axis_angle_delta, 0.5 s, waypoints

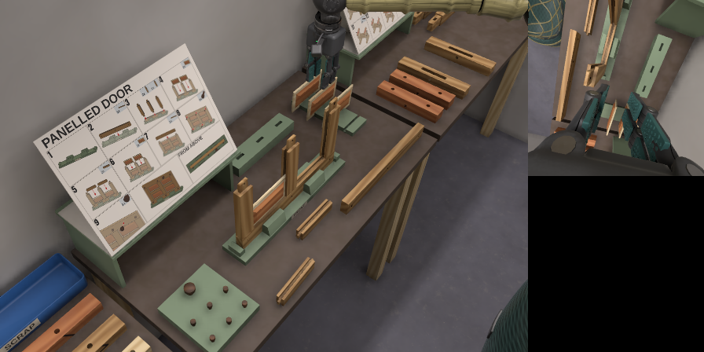R 822 -343 300, 2 0 -100, 100 -6 2, 34. Camera 285 661 1187, 38 -54 -75, -81 -58 0

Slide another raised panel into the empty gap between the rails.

position: 1.8 -14.0 -1.3; rotation: -0.30 0.95 -0.08 1.5
